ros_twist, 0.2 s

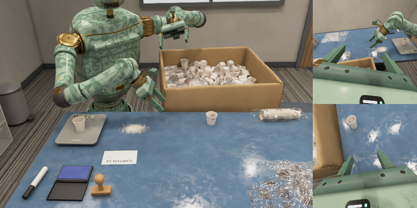R 631 -109 113, 48 44 -76, 66 -75 -1, 70. L 497 94 297, 64 -67 -37, -77 -57 -29, 110. Camera 1376 -778 691, -66 57 -50, 67 75 -3

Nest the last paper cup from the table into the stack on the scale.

right_twist: {linear: {x: 0.145, y: 0.202, z: 0.002}, angular: {x: 0.06, y: -0.08, z: 0.12}}
right_gripper: {position: 0.070}
left_twist: {linear: {x: 0.000, y: 0.000, z: 0.000}, angular: {x: 0.00, y: 0.00, z: 0.00}}
left_gripper: {position: 0.110}
